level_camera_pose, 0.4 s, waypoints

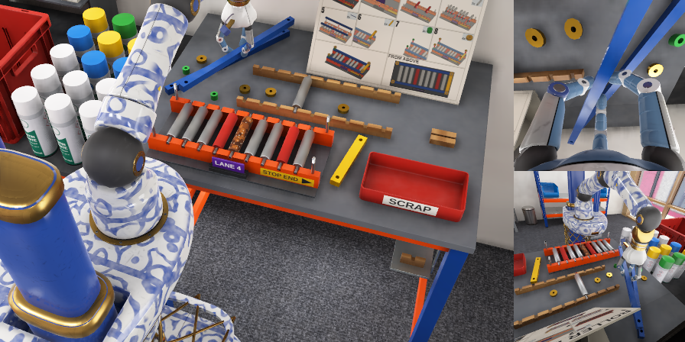R -53 996 1322, -1 100 -1, -62 1 78, 27, tips 0 -16 148, 24 9 145, -18 14 145. Base. Camera 1077, -1 75 66, 100 1 0
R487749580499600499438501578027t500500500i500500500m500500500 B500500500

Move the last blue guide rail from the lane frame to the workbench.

R487755580500600499438500579011t500537477i490480493m504474493
